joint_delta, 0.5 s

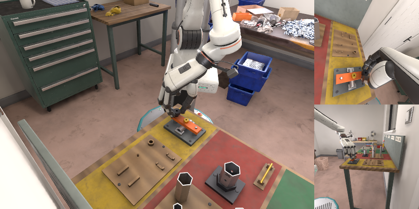R joints -14 4 119 -63 73 88, 541 -10 72, 0 0 -100, 32 -95 0, 19, tips 20 46 176, 34 87 177, 8 86 177, -14 57 89, -30 57 80. Torso joints 430. Base. Camera 1096 -1 556, -76 -12 -64, -17 99 2

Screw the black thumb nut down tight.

R536696243519919692485t506529490i497486495m500488495r500501492l500502495 B500500500
